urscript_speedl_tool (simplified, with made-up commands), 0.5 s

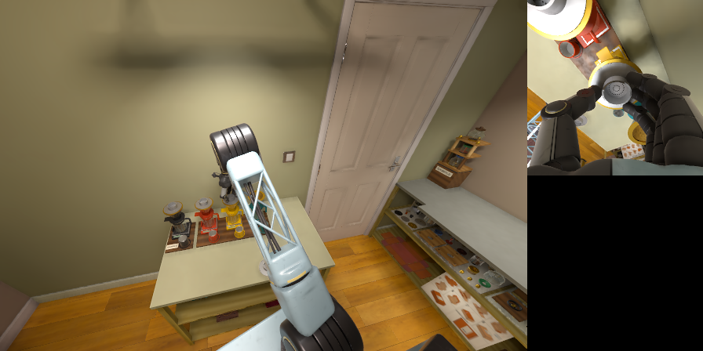R -210 739 827, 0 100 0, 39 0 92, 50, tips 0 -35 176, 30 26 177, 0 38 179, -30 26 177. Base. Camera 999, 0 58 82, 100 0 0

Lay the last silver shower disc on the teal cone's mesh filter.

speedl(in_tool([-0.031, -0.019, -0.069, 0.01, 0.01, 0.02]), a=5)
rq_move(144)
set_thumb([0.000, -0.018, 0.001])
set_index([0.000, 0.029, 0.002])
set_middle([0.000, 0.016, 0.000])
set_ring([0.000, 0.029, 0.002])
set_base([0.000, 0.000, 0.000])
